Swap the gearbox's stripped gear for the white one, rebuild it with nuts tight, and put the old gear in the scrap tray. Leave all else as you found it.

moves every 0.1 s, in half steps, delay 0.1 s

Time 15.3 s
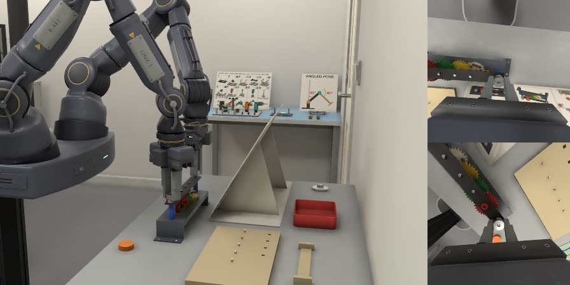C512 R475593539500600500578500438022e436467531 L487593593500600500512500599022e466474639

R499498499501390501500 L499498499500396500500
R499498499501390501500 L499498499500396500500
R499498499501388501500 L499498499500396500500
R499498499501388501500 L499498499500396500500
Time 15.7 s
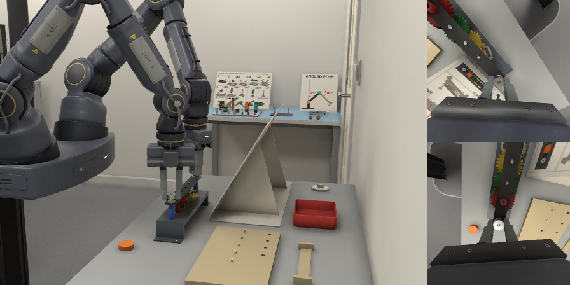C512 R475593539500600500599500516022e436468522 L487593593500600500439500579022e462470632

R499498499501388501500e501518450 L499498499500394500500
R499498499500388500500 L500498497500394500500
R499498499500388500500 L500498497501396501500
R499498499500388500500 L500498497501396501500
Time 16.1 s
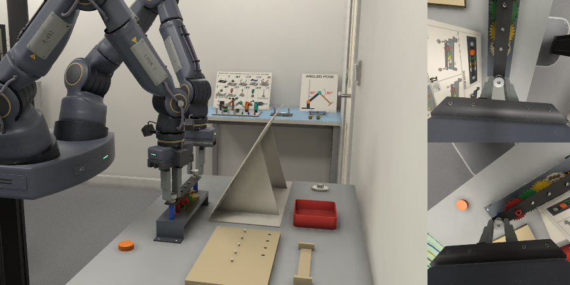C512 R475593539500600500545500589022e436472511 L487593593500600500400500503022e458467623

R499498499501390501500 L500498497500396500500
R499498499501388501500e500524457 L500498497500396500500
R499498499500388500500 L500498497500396500500
R499498499500390500500 L501498499501396499500
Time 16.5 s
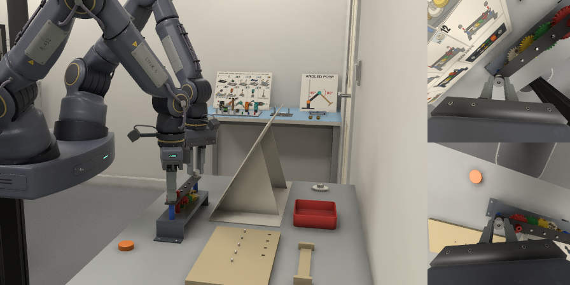C512 R475593539500600500474500597022e436475504 L487593593499600500420499440022e455466617

R499498499500388500500 L501498499501394499500
R499498499500386500500e499526465 L501498499500394497500
R499498499500386500500 L501498499500394497500
R499498499501386501500 L501498499501394499500
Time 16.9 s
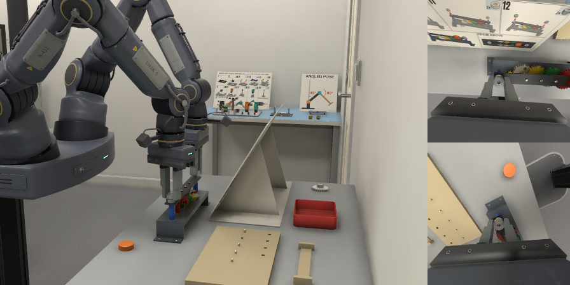C512 R475593539500600500412500547022e436480498 L487593593499600500485500401022e451466609

R499498499501388501500 L500498500500396500500
R499498499500390500500 L500498500500398500500
R499498499500388500500 L500498500501396499500e476510452
R499498499500386500500 L500498500501394499500
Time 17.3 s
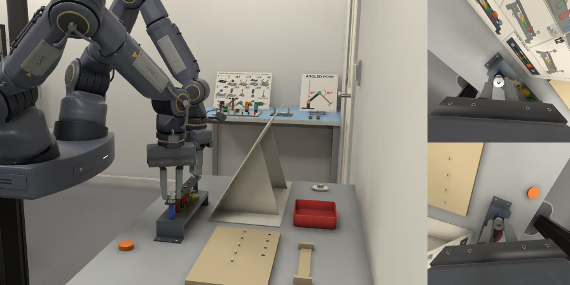C512 R475593539500600500406500466022e435485492 L487593593499600500558500418022e447467601

R499498499500390500500e500528476 L500498500500396500500
R499498499500392500510 L500498500500400500510
R499498499500422500509 L500498500500426500509
R499498499500456500500 L500498500500456500500
